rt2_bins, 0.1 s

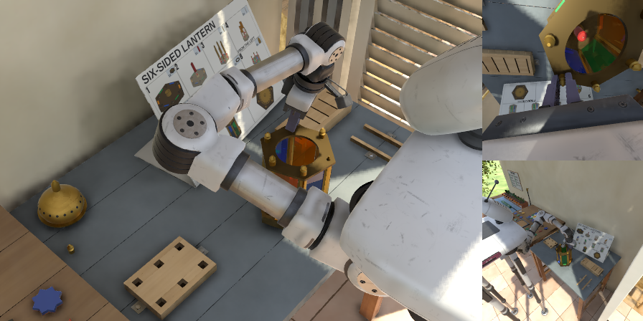R 580 -269 203, 20 4 -98, -23 97 0, 12. Base. Camera 74 600 1123, 41 -56 -72, -80 -60 1

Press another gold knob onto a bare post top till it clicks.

0 128 128 128 128 128 128 180 128 128 128
